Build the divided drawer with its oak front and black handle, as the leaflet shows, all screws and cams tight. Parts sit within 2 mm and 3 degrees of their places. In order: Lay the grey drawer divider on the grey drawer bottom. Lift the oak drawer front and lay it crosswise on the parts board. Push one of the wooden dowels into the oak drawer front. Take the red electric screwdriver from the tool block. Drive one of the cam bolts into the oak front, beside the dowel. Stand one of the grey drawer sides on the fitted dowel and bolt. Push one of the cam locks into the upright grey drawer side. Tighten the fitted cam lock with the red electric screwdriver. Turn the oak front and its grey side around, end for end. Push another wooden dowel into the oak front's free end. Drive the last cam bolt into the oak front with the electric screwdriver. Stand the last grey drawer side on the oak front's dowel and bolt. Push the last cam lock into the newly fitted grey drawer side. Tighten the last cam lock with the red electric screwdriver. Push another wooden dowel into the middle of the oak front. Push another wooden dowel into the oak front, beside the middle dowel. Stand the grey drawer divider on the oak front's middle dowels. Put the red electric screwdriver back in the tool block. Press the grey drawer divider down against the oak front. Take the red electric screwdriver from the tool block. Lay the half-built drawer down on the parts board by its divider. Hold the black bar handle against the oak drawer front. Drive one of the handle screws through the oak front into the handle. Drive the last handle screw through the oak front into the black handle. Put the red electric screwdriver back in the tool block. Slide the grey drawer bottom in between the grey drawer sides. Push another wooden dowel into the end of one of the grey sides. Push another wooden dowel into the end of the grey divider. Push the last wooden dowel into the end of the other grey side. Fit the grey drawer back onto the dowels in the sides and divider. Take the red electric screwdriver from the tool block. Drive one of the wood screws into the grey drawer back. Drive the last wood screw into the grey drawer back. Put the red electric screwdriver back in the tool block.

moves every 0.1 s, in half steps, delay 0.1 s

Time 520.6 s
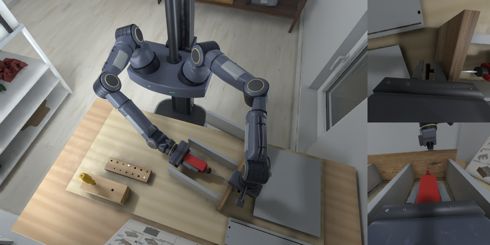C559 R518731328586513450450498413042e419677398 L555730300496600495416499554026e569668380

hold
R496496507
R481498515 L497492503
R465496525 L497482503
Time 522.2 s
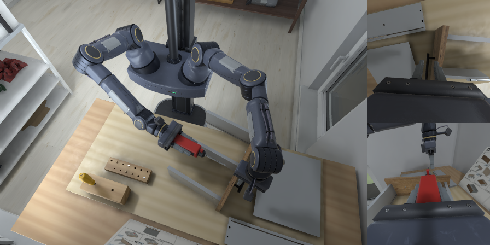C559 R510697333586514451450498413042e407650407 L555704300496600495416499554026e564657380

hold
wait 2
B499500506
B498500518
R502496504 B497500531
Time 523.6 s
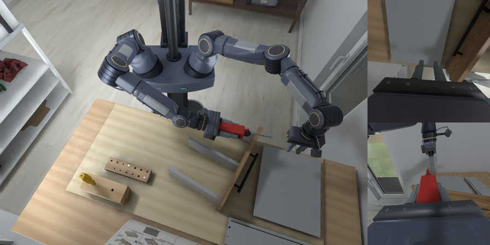C559 R558696355597514482482498402042e437650391 L612704338497600494403499524026e594657417

B494501573
B494501569
B494500560
B495500550
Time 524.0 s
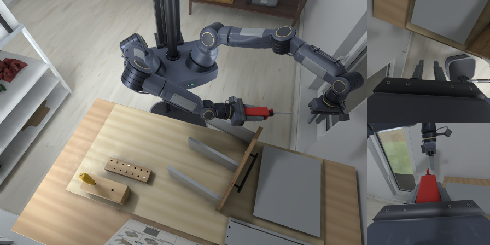C559 R585696377599514503503498400042e459650386 L641704372499600494400499502026e606657445

B497500539
B498501527
B499501513
hold
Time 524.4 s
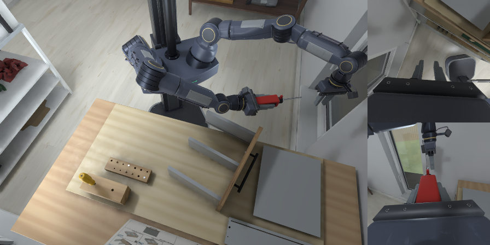C559 R597696391598514515515498401042e470650385 L653704392499600494400499490026e610657461

hold
R470498489495498503500
R442500478488494508500
R416500465484492512500
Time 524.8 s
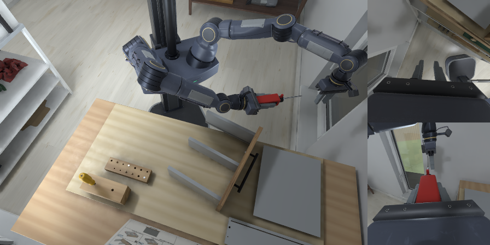C559 R596697391598515516516497401042e470649385 L654704394499600494401499490026e610657462

R400500459481490515500
R391500451478488515500
R391498451477486517500
R392498450478488518500
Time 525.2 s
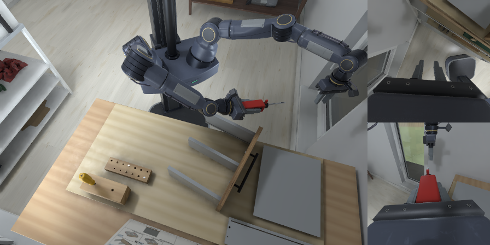C559 R577697383594527519523486404042e458637388 L654704394499600494401499490026e610657462

R395498449480488517500
R392498447480488517500
R391496445480486520500
R391494445480486520500
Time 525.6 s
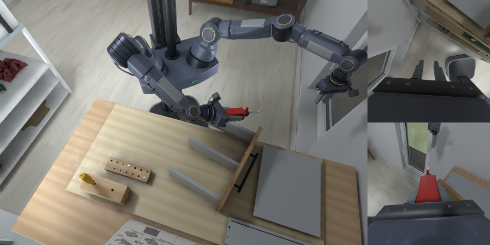C559 R555697372588541522534476409042e449627394 L654704394499600494401499490026e610657462

R393494445481486518500
R393496445481488518500
R395494444480488520500
R393492442480486520500
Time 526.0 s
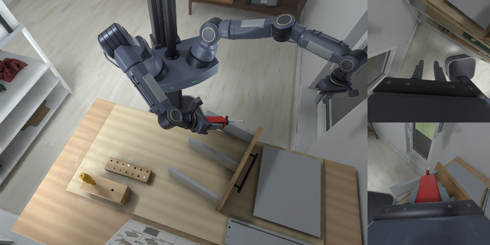C559 R533696361579556524546470417042e443622399 L654704394499600494401499490026e610657462

R392492441481486521500
R392492441481488521500
R393492440481488521500
R393490440480486522500
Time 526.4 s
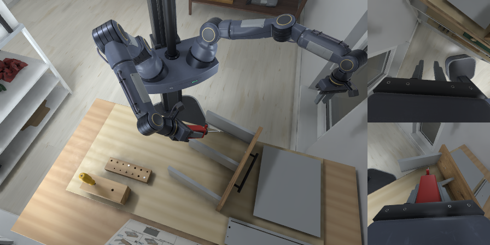C559 R511695350568570522558467426042e439620400 L654704394500600494401499490026e610657462

R393490440482486524500
R392488438482486524500
R396490439480486522500
R393490440480486522500
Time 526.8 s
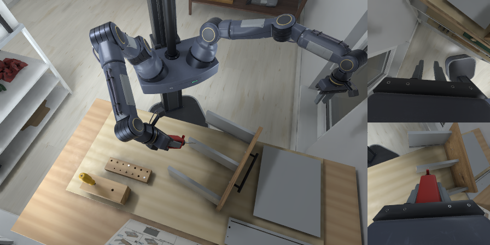C559 R489694338553583518571469436042e436622399 L653704394500600494401499490026e610657462

R395490441482488524500
R392488438480488525500
R396486439480486525500
R393486437479486527500
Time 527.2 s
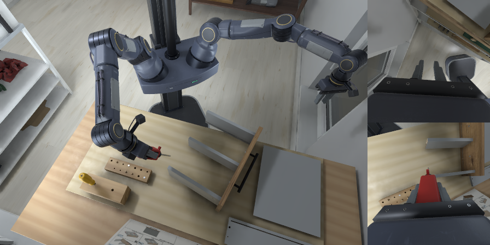C559 R467692326536593511581474447042e435625396 L653704394500600494401499490026e610657462

R394486438479486527500
R396484439479486527500
R396482439478484528500
R405482445478486528500
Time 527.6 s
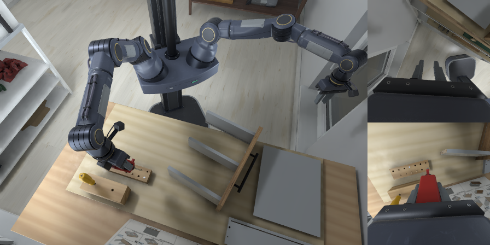C559 R444689313517599500590485459042e434630391 L653704394500600494401499490026e610657462

R416484450479486527500
R437496463483490522500
R460514475490492515500
R482530490
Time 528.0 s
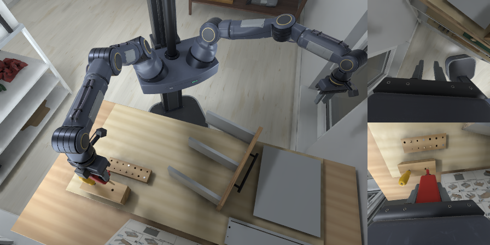C559 R427687303499599488595497469042e433635388 L653704394500600494401499490026e610657462

R493538499
R497526503
hold
R500496503
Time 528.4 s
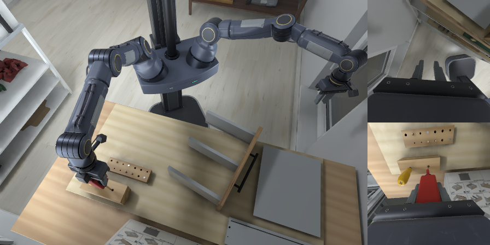C559 R424694301496599486596500471042e432636388 L653704394500600494401499490026e610657462

R500496503499500501500
hold
hold
hold
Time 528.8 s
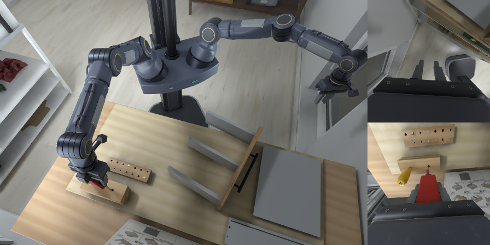C559 R424694301495599486596500471042e433635388 L653704394500600494401499490026e610657462

hold
R502496504
R503498503
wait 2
R500496503
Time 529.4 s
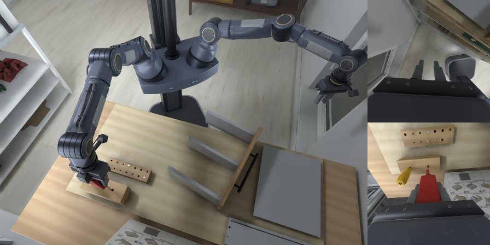C559 R425694301495599486596500471042e433635388 L653704394500600494401499490026e610657462

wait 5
R499502504
R498510506
R499514504
R499514504
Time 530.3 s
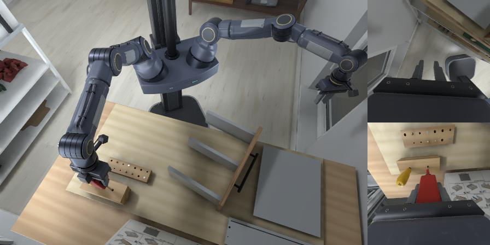C559 R425695301495599486596500471042e433635388 L653704394500600494401499490026e610657462

R500514503
R499512504
hold
hold
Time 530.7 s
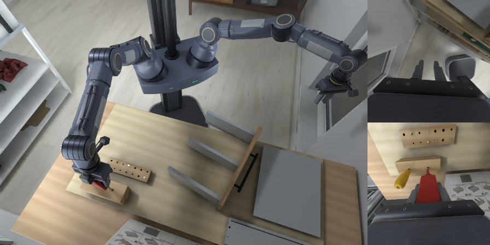C559 R425699301495599486596500471042e433635388 L653704394500600494401499490026e610657462

R499496501
hold
hold
R500520503
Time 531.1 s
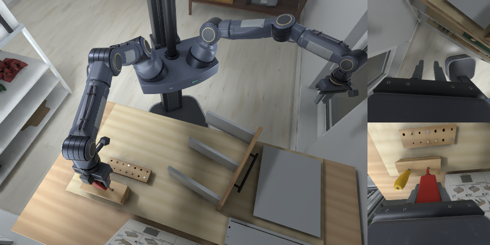C559 R425699301495599486596500471042e433635388 L653704394500600494401499490026e610657462

R500542503
R499552504
R497546503
R499536501
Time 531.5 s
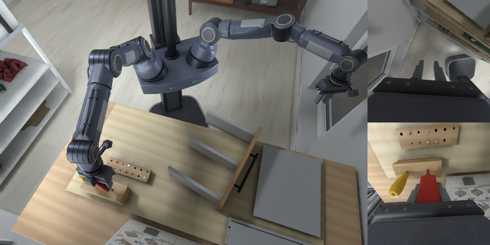C559 R425707301495599486596500471042e433636387 L653704394500600494401499490026e610657462

R499524501
R500510503
hold
hold
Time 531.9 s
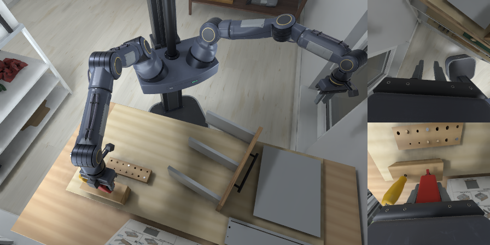C559 R425712301495599486596500471042e432637387 L653704394500600494401499490026e610657462

R499500501
R499502501500500500523
hold
hold
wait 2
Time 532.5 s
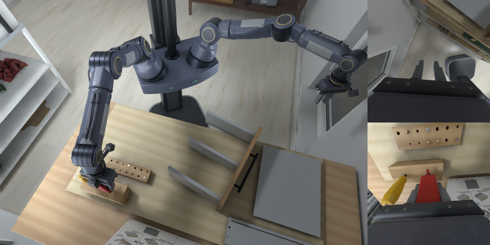C559 R425712301495599486596500471042e432637387 L653704394500600494401499490026e610657462

hold
hold
hold
hold
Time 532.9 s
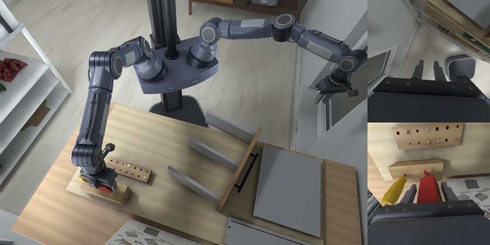C559 R425713301495599486596500471065e432637387 L653704394500600494401499490026e610657462

hold
R499492501 L487494497500498500500
R499480501 L471488490
R499458501 L448478480500494500500
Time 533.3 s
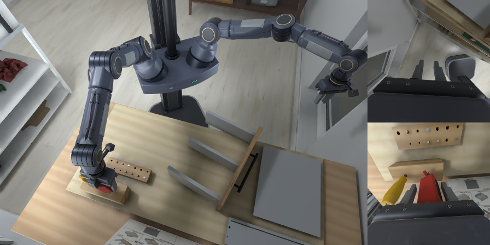C559 R425712301495599486596500471065e432637387 L653704393500600494401499489026e610657462

R497440503 L429470474503492500500
R497428503 L416466468503490500500
R496424502 L409464464503490500500e485478484
R486424506 L406462462501488501500
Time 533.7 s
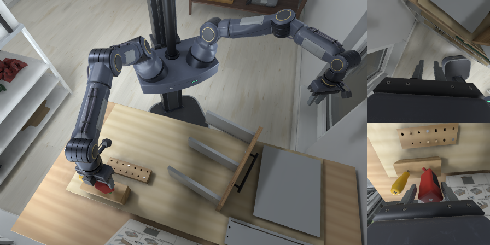C559 R425701301495599485596500471065e433635388 L640699388500600495401500484026e608651462

R475430510 L409462464501488501500
R457430515 L404462463503490503500
R443432519 L406462462504490501500
R433438521 L407462463503488500500e471488458
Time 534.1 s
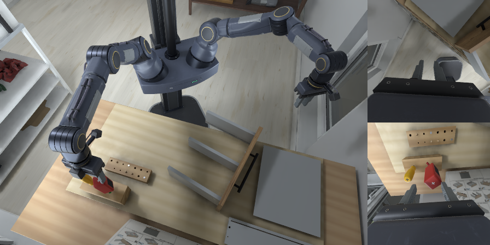C559 R420686303495599485596500471065e431633390 L620692381500600497403499476026e604646458

R433446521 L409464464503488500500
R449460519 L413466465501490501500
R470476513 L422468468501492501500
R486488506 L439476478501494501500
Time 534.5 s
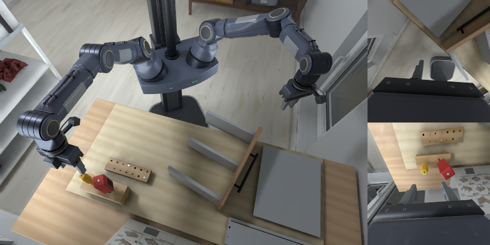C559 R408675307495599485596500471065e425633391 L601684373500600499405500469026e597643450

L461484487501496501500
L483492495
R502498504 L496498502500498500500
hold
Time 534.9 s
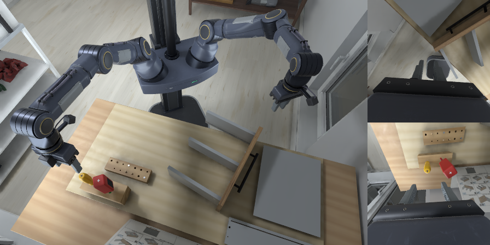C559 R406674307495599486596500471065e424634391 L592681369500600500406500465026e592641446

hold
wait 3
L503500505
hold
hold
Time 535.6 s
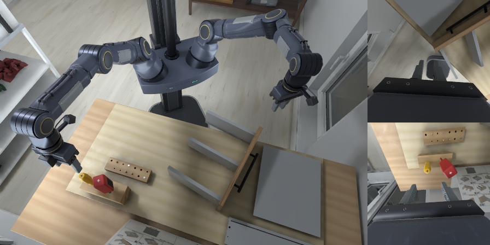C559 R406674307495599486596500471065e424634391 L592681370500600500406500465026e592641446

hold
hold
Le493492499
Le485478502
L500498503e477470501
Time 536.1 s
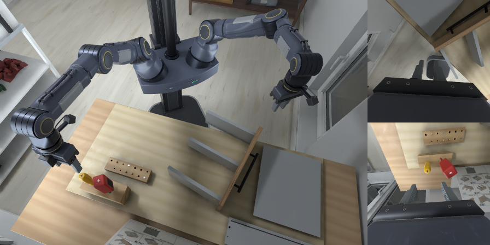C559 R406674307495599486596500471065e424634391 L592681370500600500406500465026e592640446

Le475468501
Le473470500
Le472472499
Le471476496
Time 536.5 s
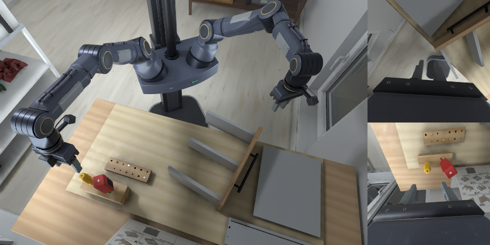C559 R406674307495599486596500471065e424634391 L593681370500600500406500465026e587634448

Le471476496
Le471478493
Le470480492
Le468482491
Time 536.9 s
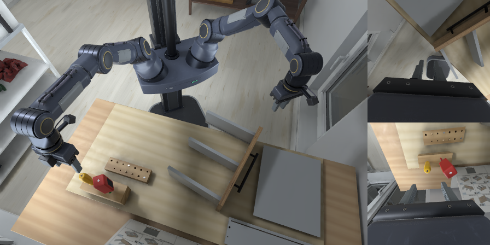C559 R406674307495599486596500471065e424634391 L592681370500600500406500465026e581628448

Le468484491
Le467484489
Le468488488
hold
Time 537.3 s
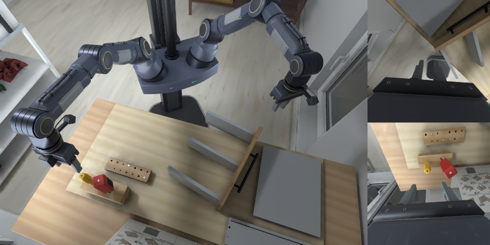C559 R406674307495599486596500471065e424634391 L592681370500600500406500465026e575624447

hold
hold
B500501500
B501506498
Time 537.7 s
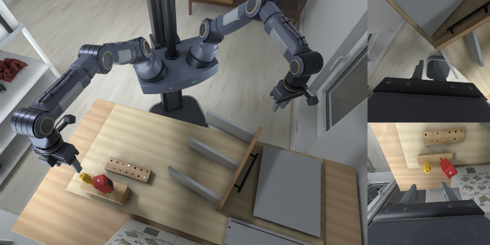C559 R406674307495599486596500471065e424634391 L592681370500600500406500465026e572623446

B503514495
B505523492
B507531489
B509539486
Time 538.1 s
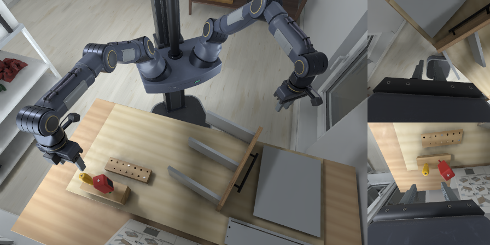C559 R410674309495599486595500469065e429634392 L597681369500600500406500466026e577623446

B510547483
B512553481
B513559479
B514562477
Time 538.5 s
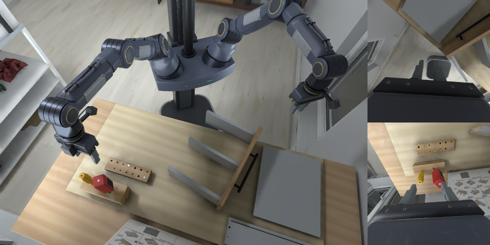C559 R421674316494599486593500464065e443634398 L612681366500600500404500471026e594623444

B516568475
B516569475
B516570475
B517572473
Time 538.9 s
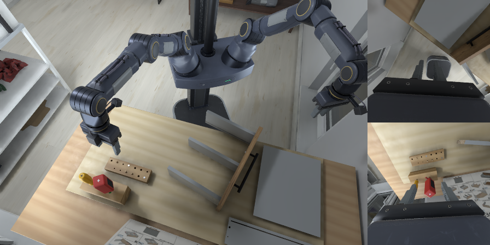C559 R437674325493599486591500458065e464634404 L631681361500600500402500478026e618623440

B517571474
B516570474
B515568476
B515564477
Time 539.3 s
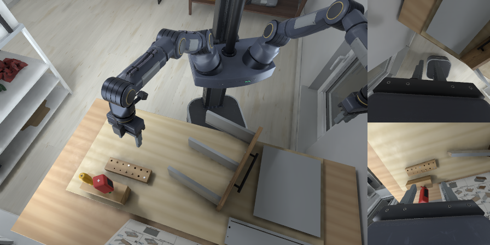C559 R455674332492599487587500451065e488634409 L651681354500600500401500485026e644623434

B514559478
B513554480
B511548483
B509542485
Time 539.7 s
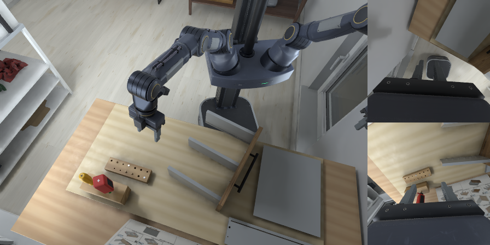C559 R470674337491599487584500446065e509634413 L667681347500600500400500491026e666623427

L500498503 B507533488
B505524491
B503516494
B502508497
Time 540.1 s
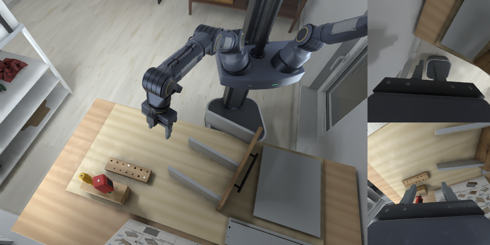C559 R479674340491599488582500443065e521634414 L676681343500600500400500495026e678623422

hold
hold
hold
hold
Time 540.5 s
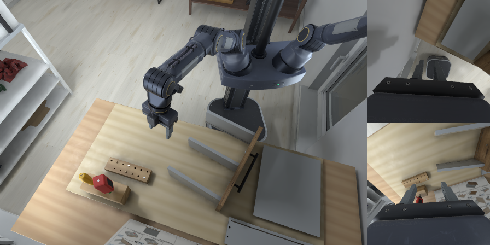C559 R479674340491599488582500443065e522634414 L676681343500600500400500495026e680623421

hold
R528502498502494507460
R556506494502486515460
R583508494504480522460
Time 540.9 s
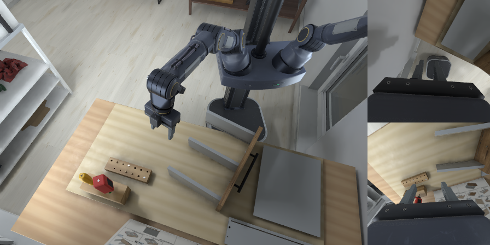C559 R482675339489599488584503445065e524632414 L676681343500600500400500495026e680623421

R597512493504476525500
R603516493503476527500
R604518494503476527460
R603518498500476527473
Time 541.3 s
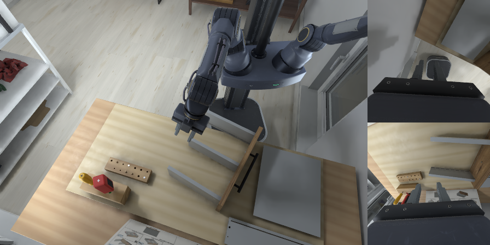C559 R502678337473595488589521460033e537621419 L676681343500600500400500495026e680623421

R606520501500474527500
R604520504500476527500
R605524505500476527500
R602526508497476527500
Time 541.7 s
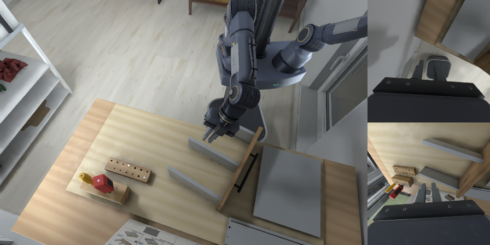C559 R523683336457589483589539476014e549615423 L676681343500600500400500495026e680623421

R603526511496476526500
R601528513496476526500
R601530515496474526500
R600532517495474527500
